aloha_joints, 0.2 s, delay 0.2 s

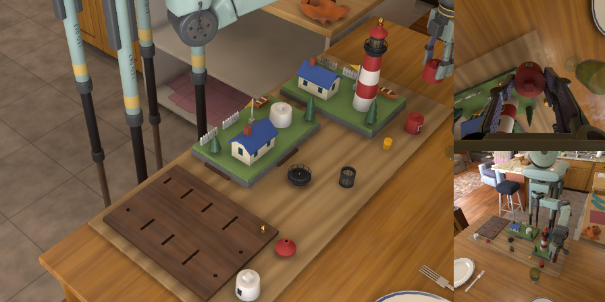R joints -63 108 90 60 75 98 -64, 768 337 170, 1 0 -100, 91 -41 1, 51. Torso joints 585. Base. Camera 1171 -940 996, -49 55 -68, 75 66 0
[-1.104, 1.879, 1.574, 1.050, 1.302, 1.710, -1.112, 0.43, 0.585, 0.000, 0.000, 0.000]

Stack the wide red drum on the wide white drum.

[-1.144, 1.904, 1.497, 1.186, 1.288, 1.750, -0.662, 0.39, 0.585, 0.000, 0.000, 0.000]
